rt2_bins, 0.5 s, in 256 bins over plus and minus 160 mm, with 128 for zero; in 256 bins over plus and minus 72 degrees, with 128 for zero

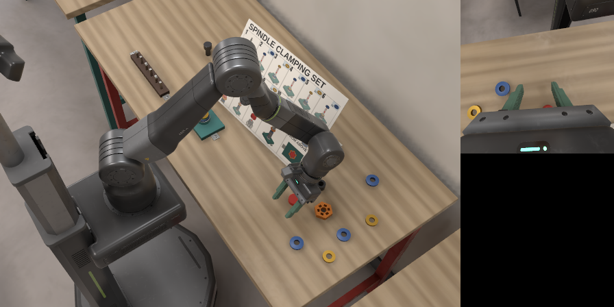R 394 -291 915, -50 5 -86, 9 100 1, 58. Base. Camera -123 -792 2249, 31 46 -83, 83 -56 0

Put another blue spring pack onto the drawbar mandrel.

0 114 60 127 128 129 129 121 128 128 128
